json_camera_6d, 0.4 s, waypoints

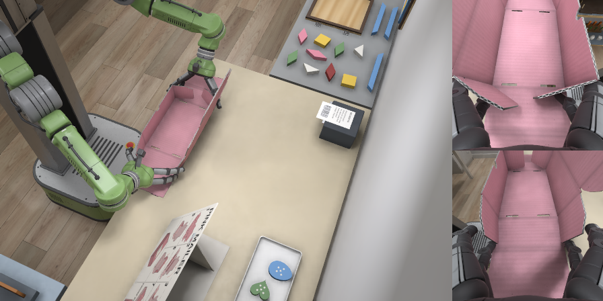R -226 41 1320, 29 -29 91, 92 34 -19, 126, tips 18 -87 138, 18 95 133, -18 76 145, -18 -68 147. L -112 -180 1471, -26 91 32, -93 -33 18, 126, tips 18 92 137, 18 -98 133, -18 -61 144, -18 57 144. Base. Camera 1179, 2 -53 -85
{"right": {"position": [-0.226, 0.041, 1.320], "rotation": [0.255, -0.898, -0.360, 0.923, 0.336, -0.186], "gripper": 0.126, "thumb": [0.018, -0.087, 0.138], "index": [0.018, 0.095, 0.133], "middle": [-0.018, 0.076, 0.145], "ring": [-0.018, -0.068, 0.147]}, "left": {"position": [-0.112, -0.180, 1.471], "rotation": [-0.268, 0.252, -0.930, -0.927, -0.329, 0.178], "gripper": 0.126, "thumb": [0.018, 0.092, 0.137], "index": [0.018, -0.098, 0.133], "middle": [-0.018, -0.061, 0.144], "ring": [-0.018, 0.057, 0.144]}, "base": [0.000, 0.000, 0.000]}

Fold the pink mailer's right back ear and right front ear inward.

{"right": {"position": [-0.220, 0.029, 1.328], "rotation": [0.255, -0.897, -0.360, 0.923, 0.337, -0.184], "gripper": 0.126, "thumb": [0.018, -0.078, 0.144], "index": [0.018, 0.083, 0.140], "middle": [-0.018, 0.057, 0.150], "ring": [-0.018, -0.056, 0.150]}, "left": {"position": [-0.116, -0.173, 1.479], "rotation": [-0.261, 0.260, -0.930, -0.927, -0.337, 0.166], "gripper": 0.126, "thumb": [0.018, 0.090, 0.138], "index": [0.018, -0.094, 0.136], "middle": [-0.018, -0.066, 0.144], "ring": [-0.018, 0.054, 0.145]}, "base": [0.000, 0.000, 0.000]}
